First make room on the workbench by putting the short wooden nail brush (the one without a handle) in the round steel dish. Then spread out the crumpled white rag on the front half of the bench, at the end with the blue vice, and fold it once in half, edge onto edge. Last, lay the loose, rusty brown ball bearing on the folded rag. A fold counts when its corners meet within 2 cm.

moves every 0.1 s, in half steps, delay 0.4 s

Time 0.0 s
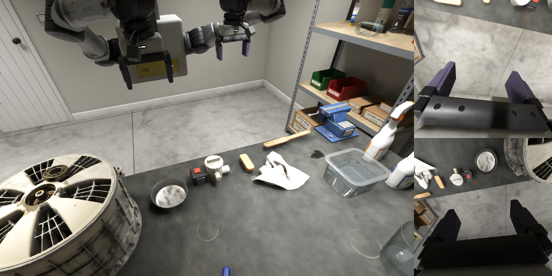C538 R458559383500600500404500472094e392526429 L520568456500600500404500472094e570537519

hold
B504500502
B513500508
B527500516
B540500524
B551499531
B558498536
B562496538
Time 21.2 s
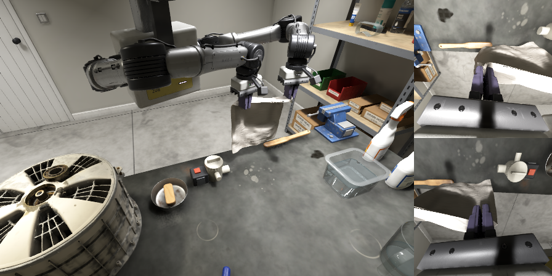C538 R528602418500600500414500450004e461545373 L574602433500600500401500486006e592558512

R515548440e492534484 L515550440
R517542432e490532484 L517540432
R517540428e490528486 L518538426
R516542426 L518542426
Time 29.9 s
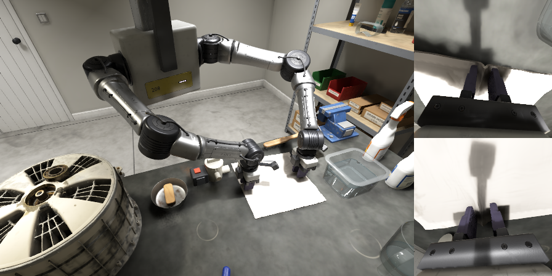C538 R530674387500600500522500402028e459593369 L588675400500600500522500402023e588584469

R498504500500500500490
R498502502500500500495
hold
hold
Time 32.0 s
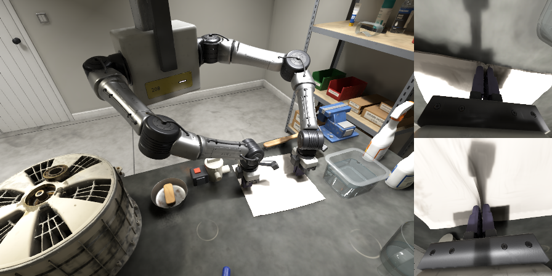C538 R530674387500600500522500402004e459593369 L588675400500600500522500402004e588584469

hold
R496478504 L498478506
R494452510e498460486 L496450512e510464522
R494426520 L494426520e515448534
R493416528 L493416530
R489412538 L489410538
R485416546 L485414546
R483412550 L483414550
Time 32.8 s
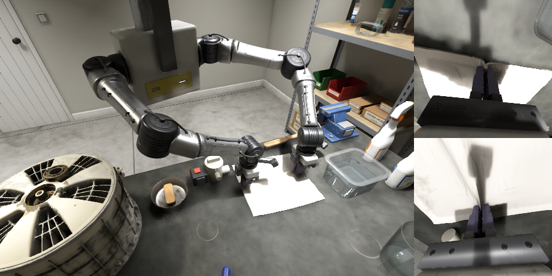C538 R530670388500600500522500402004e459589368 L588670401500600500522500402004e589581471

R485412546 L485414548
R487416540e498446498 L487414540e503464556
R489428526e496450500 L489426526e501466538
R498472490 L498472490
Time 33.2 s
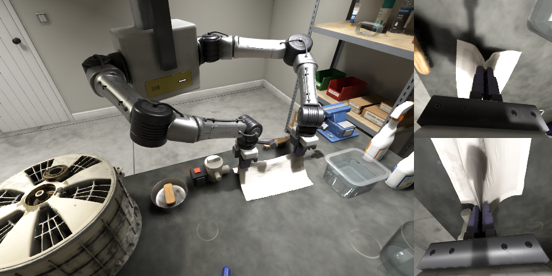C538 R528651396500600500522500402004e458577365 L585651409501600500522500402004e592571483

R509520452 L509520452
R513548436 L513548434
R515554436 L513554436
R513560442 L513558442
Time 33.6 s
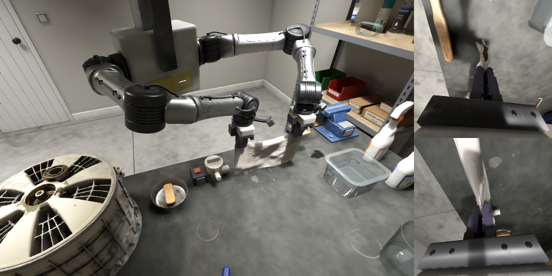C538 R525634404500600500522500402004e457565364 L583634417501600500522500402004e593564495

R513560444 L513560444
R513558444e500536502 L513560442e481532434
R513558442e502534506 L513558442e481532434
R513558444e504538508 L515558444e477538434
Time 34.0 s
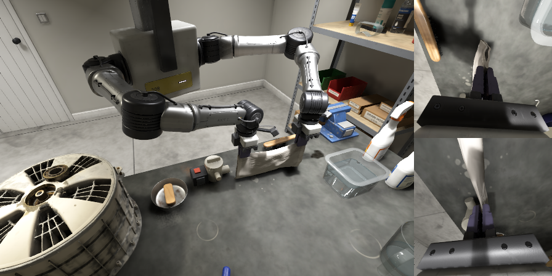C538 R527641393499600500522500402004e455571363 L585641406500600501522501402004e592567482

R513558446e506542510 L513558446e471542437
R513558446e508542514 L513558446e467542437
R513554450 L511554448
R511546458 L509546456
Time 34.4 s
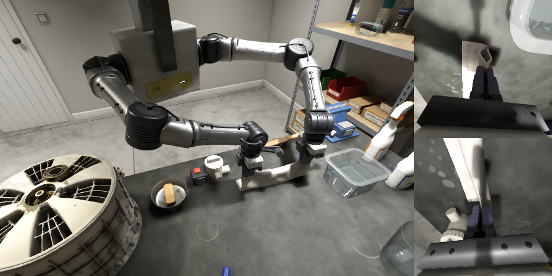C538 R530654381499600500522500403004e455579363 L587654394500600500522500402004e588574468

R507534470500500498530 L507536470498500500530
R504518484 L504520484
hold
hold
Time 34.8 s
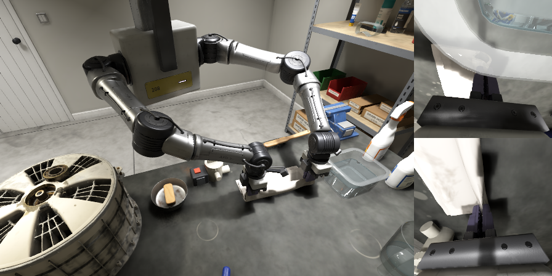C538 R532666369499600500522501402004e457588366 L590666382500600500522501402004e582583455

hold
R500500500
hold
hold
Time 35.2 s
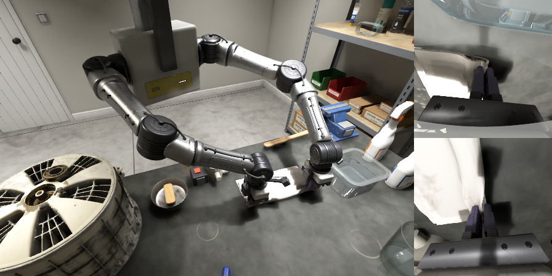C538 R533671365500600500522500403012e458592368 L591671378500600500522500402007e578587450

L502500500
hold
hold
hold
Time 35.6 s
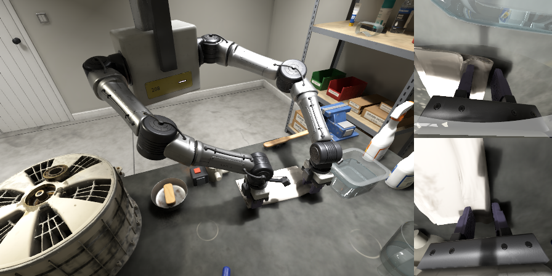C538 R533670365500600500522500402034e458592368 L591671378500600500522500402034e578587450

R502508490 L500508494
R504516482 L502516490
R504518486 L502518492
R500514494 L502514496
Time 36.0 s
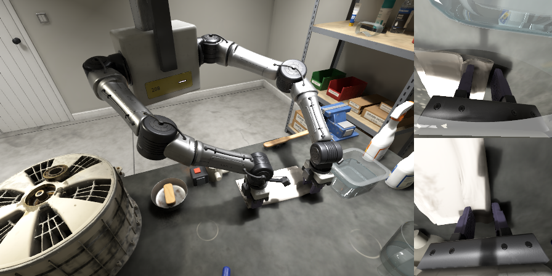C538 R533670365500600500522500402034e458592368 L591671378500600500522500402034e578587450

R500508500
hold
hold
R498502502498500500466 L500502502500500500465
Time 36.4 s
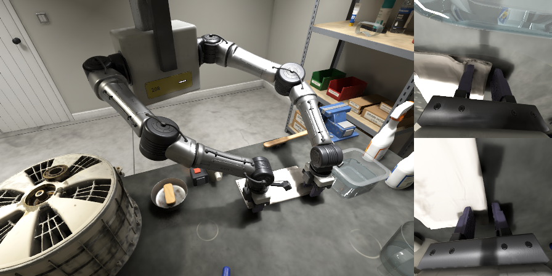C538 R534673362500600501522501402034e459595370 L591673376500600500522500402034e576590448

hold
L500502500
hold
R500502498
hold
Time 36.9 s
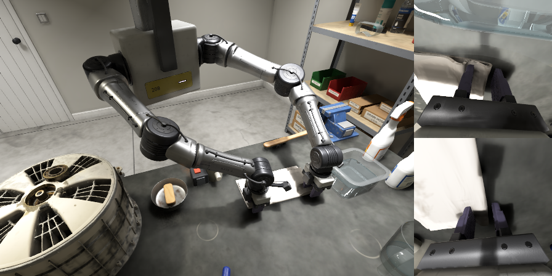C538 R534674362500600500522500402034e459595370 L591674376500600500522500402034e576590448

hold
hold
hold
hold
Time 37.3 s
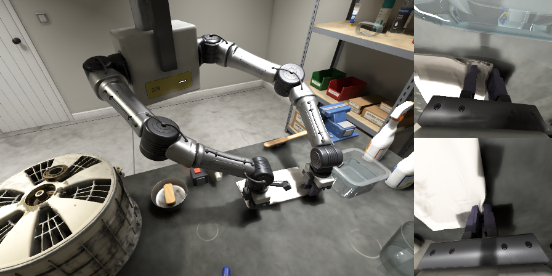C538 R534673362500600500522500402007e459595370 L591674376500600500522500402019e576590447

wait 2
R496480512 L496482514
R492454522 L494456524
R491432536e487446472 L495436534
R491424546e490440476 L493424542e539436551
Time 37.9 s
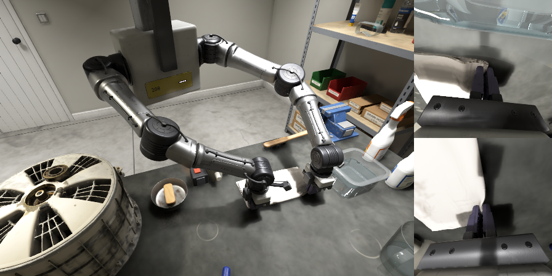C538 R534673362500600500522500402005e459595370 L592673376500600499522499402004e576590447

R487426554e492444480 L489424552
R485432562e490450484 L485432562
R483440568e494456490 L483440568
R483444570e500456496 L483442570
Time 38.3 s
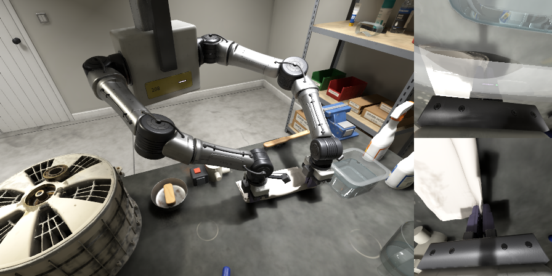C538 R533665367501600500522499402005e457588366 L591665380500600500522500402004e581584453

R483444570 L485444570
R483444570 L485444570
R483444570 L483444572
R485448568 L483446568
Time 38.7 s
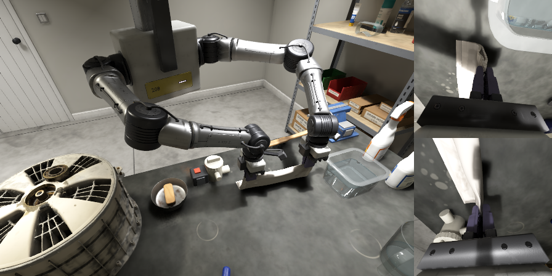C538 R530651379501600499522499402005e454577363 L588651392500600499522499402004e588572468

R487456558 L487454558
R489466544 L491464544502500500500
R494480524 L494480524
hold
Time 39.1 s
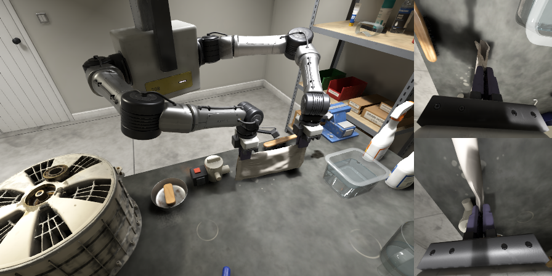C538 R526638394501600499522499402005e455569363 L585639407500600499522499402004e592565484

hold
L500500500
hold
hold
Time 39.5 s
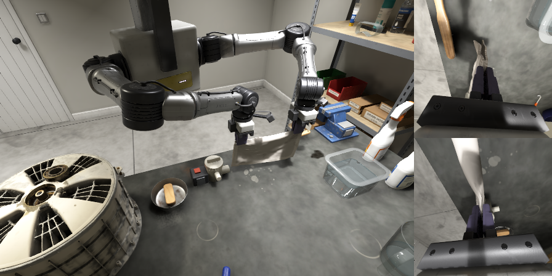C538 R524631404500600500522499402005e456564364 L582631417500600500522500402004e593563495

hold
hold
hold
hold
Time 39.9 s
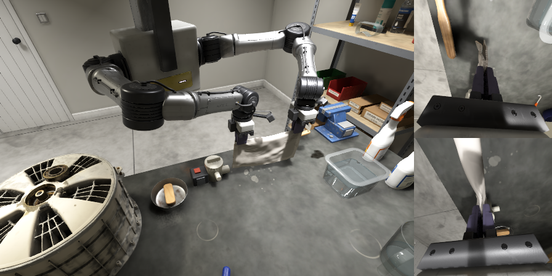C538 R524631404500600500522500403005e456564364 L582631417500600500522500402004e593563495

hold
hold
hold
hold
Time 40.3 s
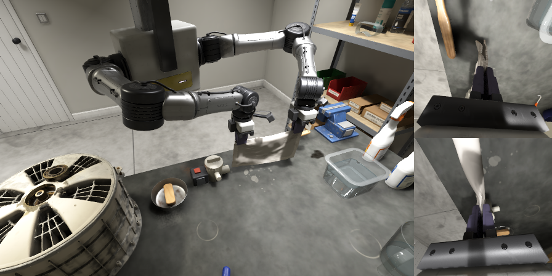C538 R524631404500600500522500403005e456564364 L582631417500600500522500402004e593563495

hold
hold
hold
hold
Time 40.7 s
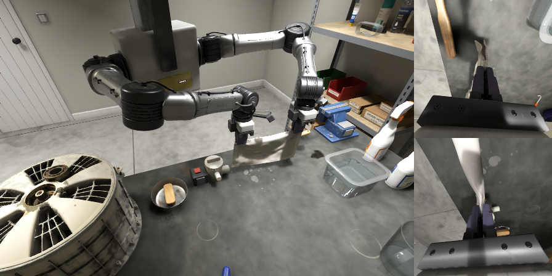C538 R524631404500600500522500403005e456564364 L582631417500600500522500402004e593563495

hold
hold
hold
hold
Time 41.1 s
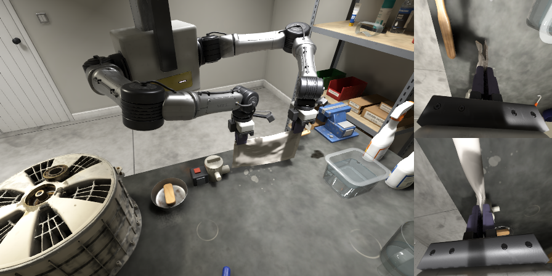C538 R524631404500600500522500403005e456564364 L582631417500600500522500402004e593563495

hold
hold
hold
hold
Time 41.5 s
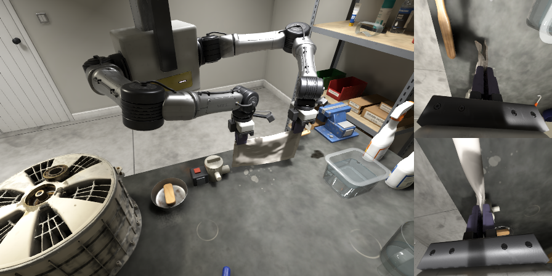C538 R524631404500600500522500403005e456564364 L582631417500600500522500402004e593563495

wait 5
R504514484 L504514484
R507530468e496512496 L507530468
R509542456 L509542456
R511544452 L509546454e495512446
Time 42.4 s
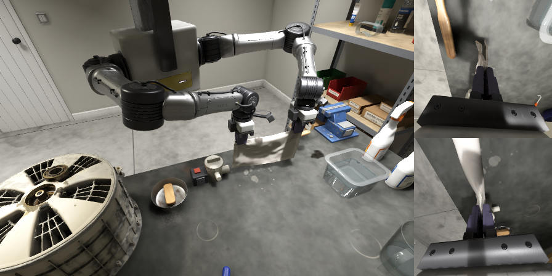C538 R524631404500600500522500403005e456564364 L582631417500600500522500402004e593563495

R511550452 L511550452e493516444
R511550452500500500500 L511550450e491522444
R511552450 L511552450e489528442
R511552448 L511552450e487526440
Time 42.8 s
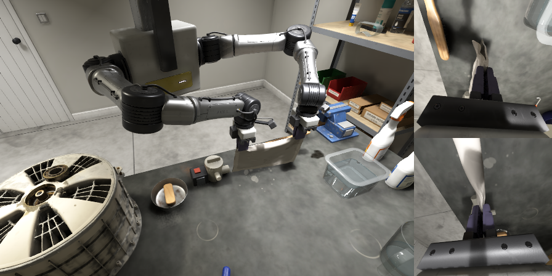C538 R526636398500600500522500403005e456567363 L584636412500600500522500402004e593565488

R511554450 L513554450
R511554452 L513552450
R511552450 L511552450
R511552450 L511552450
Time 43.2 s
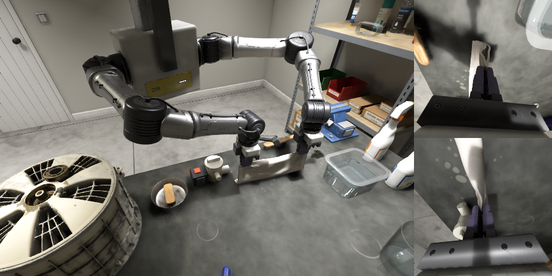C538 R528647388500600500522500403005e455574363 L586647401500600500522501402004e591569476

R511550452 L511550452
R511546456 L509546456
R509538464 L507538464
R507528474500500500512 L505530472498500500513
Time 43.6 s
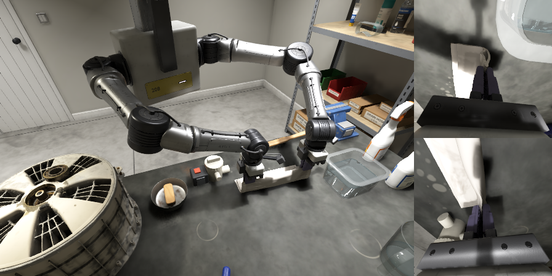C538 R530659377500600500522500403005e455583364 L588659390500600500522500402004e587577463

R504516484 L506516484
R504506492500500500529 L504506492500500500530
R504500492e504494504 L504498492
R504498488 L502498488
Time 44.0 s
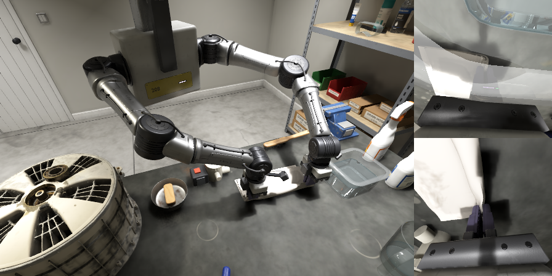C538 R532668368500600500522500403005e457591367 L590668381500600500522500402004e580585453

R504498484 L502500484
R504500482 L504502482
R502500486 L504500486
R502500488 L502500488
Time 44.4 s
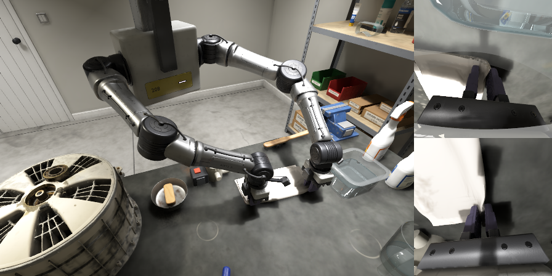C538 R533671365499600501522501403016e458593368 L591671378499600500522500402023e578588450

R502500494 L502500494
hold
hold
hold
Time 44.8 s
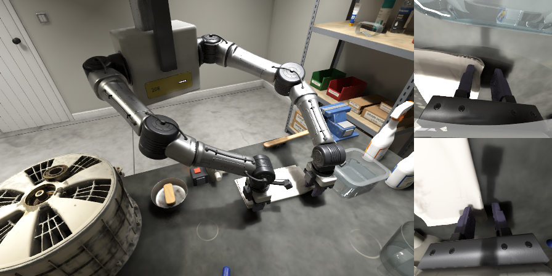C538 R534670362500600501522501403034e459593369 L592671375500600500522500402034e576589447

hold
L498476508
L494456522e529456531
L493462552
L488484576
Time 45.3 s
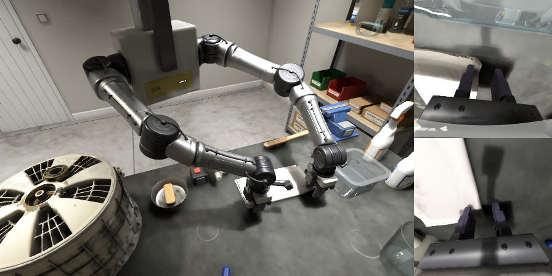C538 R534670361500600501522501403034e459593369 L592671374500600500522500402034e575589446

L482504586
L482516578
L487530558
R500500498 L493538536e506508520
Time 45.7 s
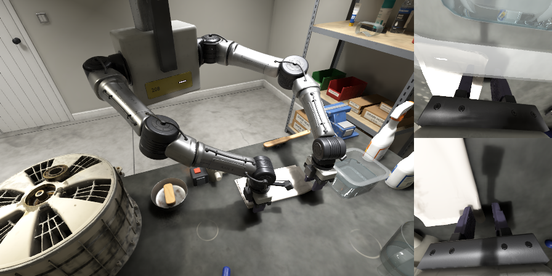C538 R534670361500600500522500403034e459593369 L591664379500600500522500402034e580583452

L494538518
L496530510
L496518512
L498506514
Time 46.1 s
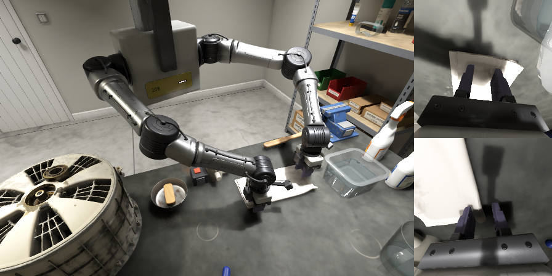C538 R534670361500600501522501403034e459593369 L588667395500600500522500402034e587581466

L496502518
L494502520
L494502520
L496502520
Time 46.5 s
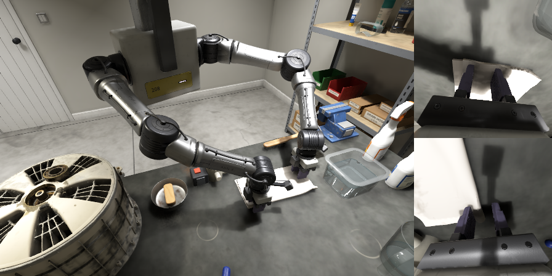C538 R534670361500600500522500403034e459593369 L587673398500600500522500402034e587583467

hold
hold
hold
R500498502 L500482500
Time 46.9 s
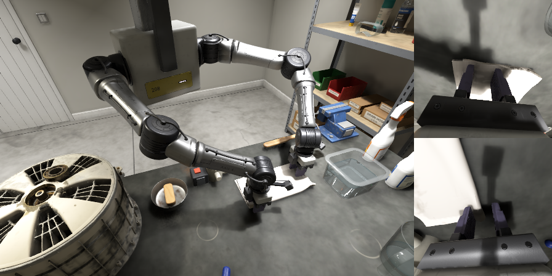C538 R534670361500600500522501403034e459593369 L586673402500600500522500402034e588582471

R500496504 L502460494
R500496504500498500500 L507450472500498500500
R498496504498496500500 L511458448500494500500
R498496504498492500500 L511476430500492500500e481494442
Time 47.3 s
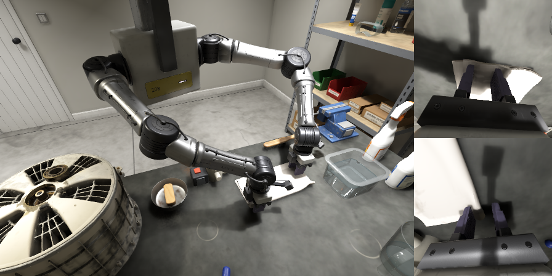C538 R534670361500600500522501403034e459593369 L586673403500600500522500402034e589582472

R498500504500492500500 L510494426500492500500
R498506506502492500500 L511514434500494500500
R500512506 L509530450500494500500
R500516504500498500500 L505540472
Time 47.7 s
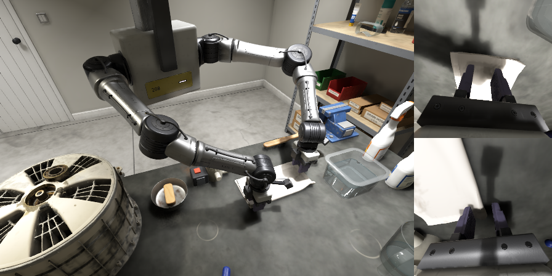C538 R534670362500600500524500403034e459592369 L587665398500600500524500403034e588579469

R500516502 L502540488
R500514502 L502532498
R500510500 L502520498
L502510500
